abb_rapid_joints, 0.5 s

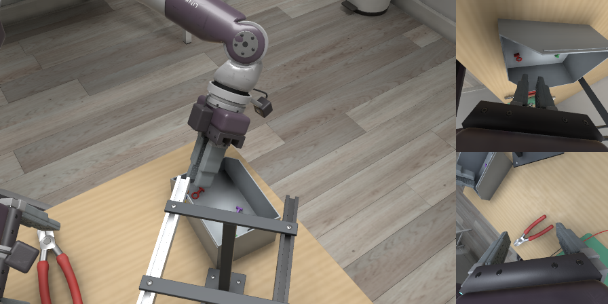R joints 17 28 6 103 36 43 122, 495 -229 934, 22 35 -91, 28 -92 -29, 94. L joints -4 74 -3 39 -143 -77 36, 617 18 874, -11 -58 -81, 70 -62 35, 18. Torso joints 635. Camera 784 -414 1481, -18 62 -76, 94 33 5
T_ROB_R: MoveAbsJ [17.1,27.8,5.8,102.9,35.9,42.8,122.2], vmax, fine, tool0;
T_ROB_R: g_MoveTo 94.0;
T_ROB_L: MoveAbsJ [-4.1,74.4,-2.7,38.6,-143.0,-77.3,36.2], vmax, fine, tool0;
T_ROB_L: g_MoveTo 18.4;
Set_torso [634.6];

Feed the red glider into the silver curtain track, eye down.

T_ROB_R: MoveAbsJ [17.1,27.8,5.8,102.9,36.0,42.9,122.1], vmax, fine, tool0;
T_ROB_L: MoveAbsJ [-9.2,88.6,-10.8,23.0,-158.6,-85.4,72.4], vmax, fine, tool0;
